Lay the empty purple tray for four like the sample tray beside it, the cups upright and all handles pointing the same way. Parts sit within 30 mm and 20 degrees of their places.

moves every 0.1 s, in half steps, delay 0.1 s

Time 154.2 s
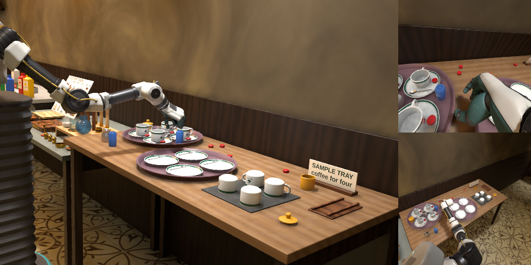C513 R479602732496588547600500509027t515518624i515576625m506544574r490540566l478539560e383569675

B503472519
B504462525
B504456528
B505452530
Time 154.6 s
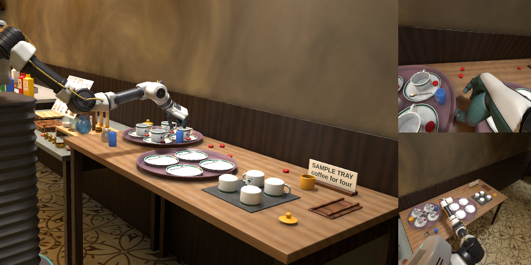C513 R485602734494588546599500513027t515518624i515576625m506544574r490540566l478539560e392569673

B505454530
B504458528
B503465523
B502475517
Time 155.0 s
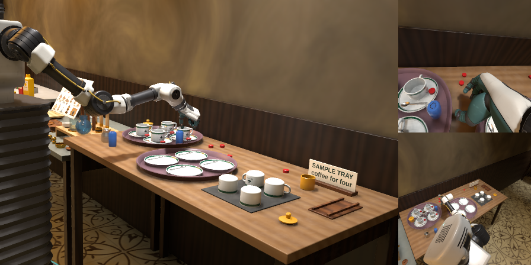C513 R497602739489588546597500523027t515518624i515576625m506544574r490540566l478539560e411569669

B501487509
B500494504
B499491506
B498481513
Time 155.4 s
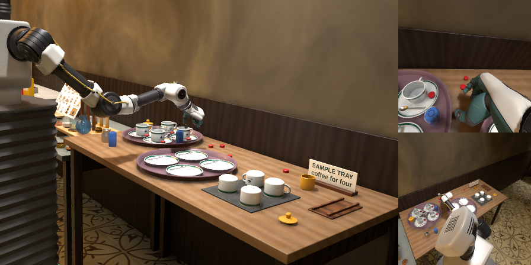C513 R499602741488588545597500526027t515518624i515576625m506544574r490540566l478539560e413569669

B497471519
B497463524
B497458527
B497455529
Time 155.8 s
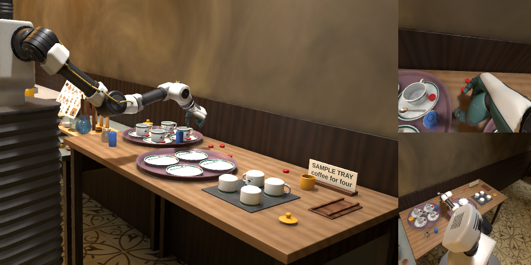C513 R504602743485588544595500532027t515518624i515576625m506544574r490540566l478539560e426569665

B497457528
B497461526
B497467522
B498475517
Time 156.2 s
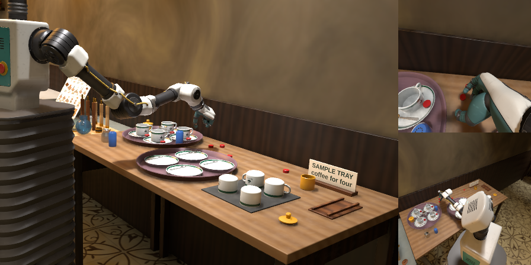C513 R511602746482588543592500539027t515518624i515576625m506544574r490540566l478539560e436569663

B498485510
B499493505
B498494504
B497487509
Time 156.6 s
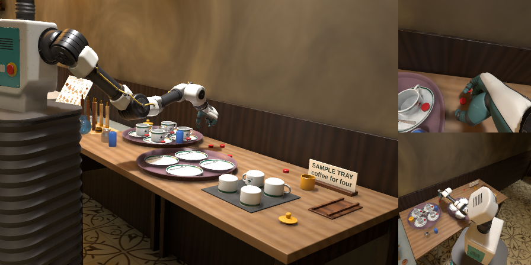C513 R513602748480588542591500542027t515518624i515576625m506544574r490540566l478539560e441569662

B494478515
R509500492 B492470520
B490463524
B490460527
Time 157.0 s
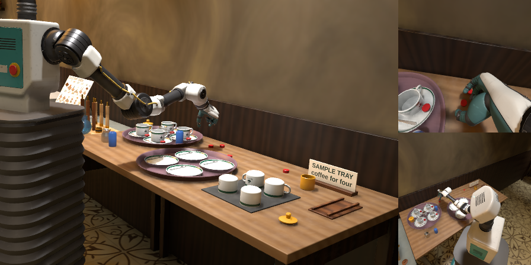C513 R515602749479589541589500546027t515518624i515576625m506544574r490540566l478539560e448569660

B490459528
B490461527
B491465524
B492470521
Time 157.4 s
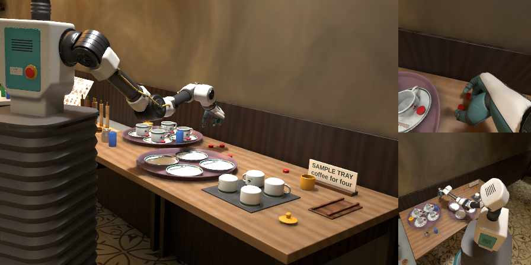C513 R520602751475588540585500553027t515518624i515576625m506544574r490540566l478539560e459569657

B494478516
B496486510
hold
hold
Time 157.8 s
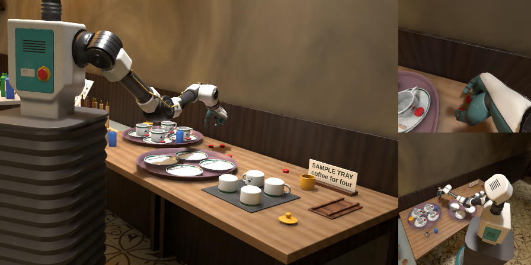C513 R522602752473588538582500557027t515518624i515576625m506544574r490540566l478539560e466569655

R496500499 B500500500
R501530498
R506564494
R504578495
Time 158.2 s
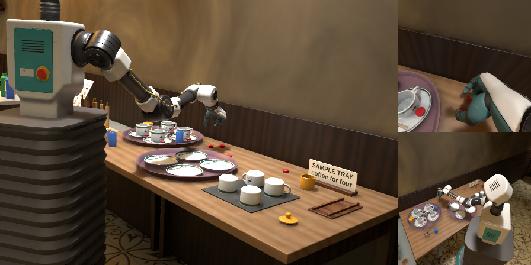C513 R521604753473588538582500557027t515518624i515576625m506544574r490540566l478539560e466569655

R501566498
R496538499
hold
hold
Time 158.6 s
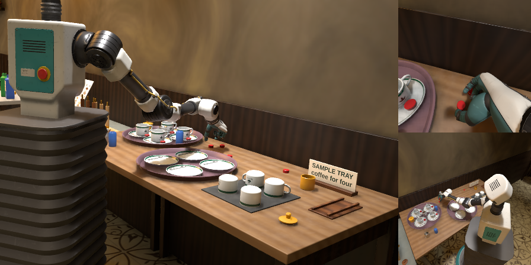C513 R523619752473588538582500557027t515518624i515576625m506544574r490540566l478539560e465569657

hold
R499520498
R499542498500498500500t500506500i500494500
R498540499t500512500i500488500
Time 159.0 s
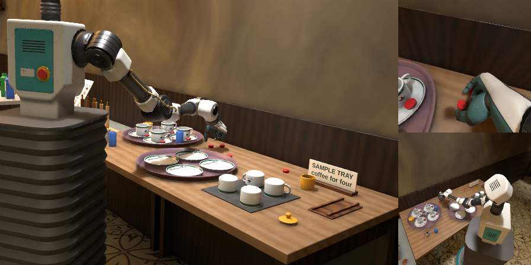C513 R523620752473588538582500557027t515518624i515576625m506544574r490540566l478539560e465569657

R498520499t500512500i500488500
R497506497t500511500i501488500
Rt500502499i501497499
Rt500504498i501495498m500500497r500500497l501500498
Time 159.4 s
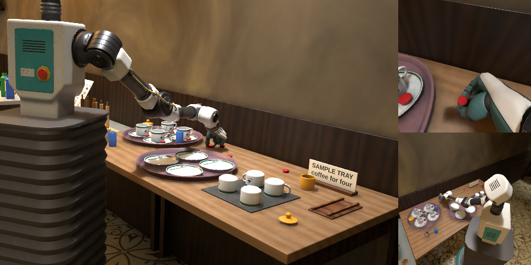C513 R523626753473588538581500558011t516528625i515565626m506544574r490540566l478539560e465566659

hold
Rt499507499i500492499m500500497r500500497l501500497
Rt499507499m500500497r500500497
R497496497m500500497r500500497l500500498
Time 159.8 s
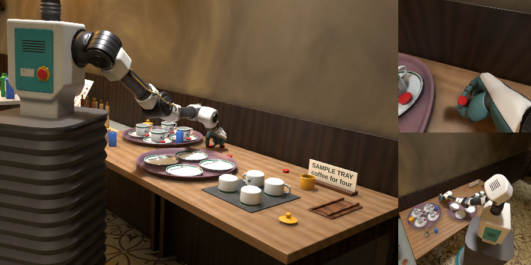C513 R523626752473588538581500558011t516528624i515564625m507544572r490540563l479540557e465566660

R497482497
R497458495m500500497r500501498l500501498
R497422497t501505499i501495498
R495400494m500500499
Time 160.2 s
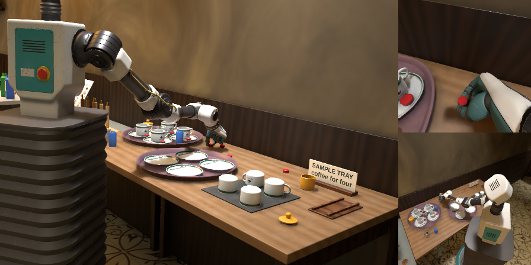C513 R523623752473588538581500558011t515529624i515564626m507544568r490540560l479540555e465568658

R489402488500494500500
R484422478500488500500t500506499m500500501r500501500
R472450460500478500500
R462474447500470500500
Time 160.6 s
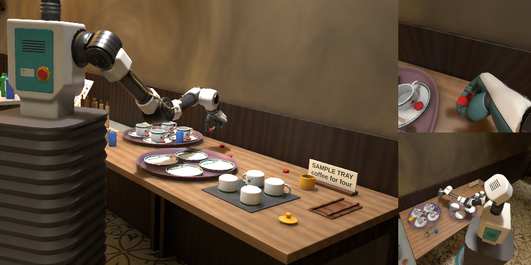C513 R520603749471588537578499562011t515528625i515564625m507544567r490541560l479541554e468573649

R456488439499464502500i500494499
R451494433499462502500t501507498i501493498m500500499
R449496432500462500500
R449498432502460501500r499500499
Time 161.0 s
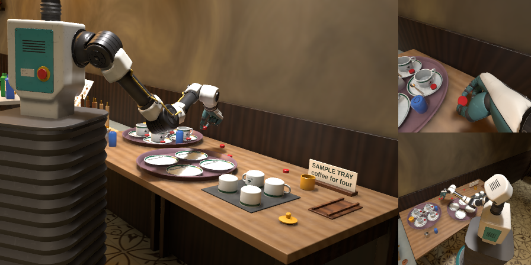C513 R511601736463589528560500580010t515529624i515564625m507544567r490542560l479541554e474577633

R451498433501460502500
R449498432499460502500
R449496432499460502500
R451496433499462502500
